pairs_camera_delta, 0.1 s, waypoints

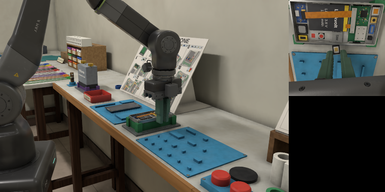R 55 68 850, -1 96 27, 78 -16 60, 13. Camera 333, 0 -96 -27

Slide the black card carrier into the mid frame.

position x=+0 y=-2 z=+0 rotation rx=+0.0 ry=-0.5 rz=-0.2 grip=-3
